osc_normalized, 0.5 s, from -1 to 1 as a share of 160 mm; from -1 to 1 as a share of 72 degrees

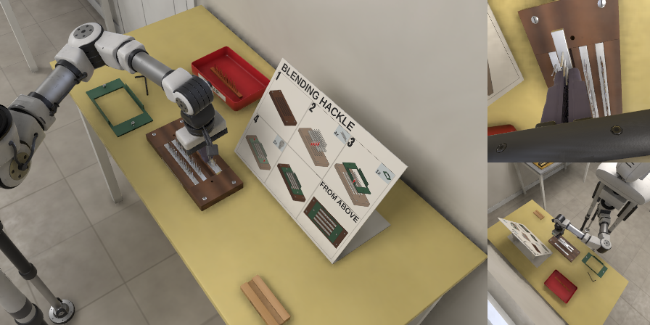R 659 -154 111, 10 5 -99, -99 1 -10, 3. Base. Camera 298 -818 1008, 37 51 -78, 81 -58 0

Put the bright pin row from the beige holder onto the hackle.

[0.051, 0.232, -0.274, 0.003, -0.002, -0.001, 1.00, 0.000, 0.000, 0.000]
